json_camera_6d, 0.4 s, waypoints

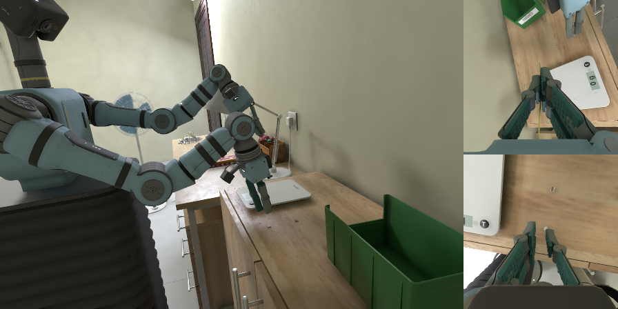R 88 135 723, 30 88 37, 38 25 -89, 16. L 85 -76 838, 54 80 -25, -78 59 22, 0. Camera 1195, -11 -96 -26
{"right": {"position": [0.088, 0.135, 0.723], "rotation": [0.876, -0.408, 0.257, 0.377, 0.248, -0.893], "gripper": 0.016}, "left": {"position": [0.085, -0.076, 0.838], "rotation": [-0.329, -0.079, -0.941, -0.777, 0.589, 0.222], "gripper": 0.000}}

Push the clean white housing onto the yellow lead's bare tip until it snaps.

{"right": {"position": [0.086, 0.166, 0.721], "rotation": [0.961, -0.188, 0.203, 0.244, 0.233, -0.941], "gripper": 0.016}, "left": {"position": [0.085, -0.076, 0.838], "rotation": [-0.329, -0.079, -0.941, -0.777, 0.589, 0.222], "gripper": 0.000}}
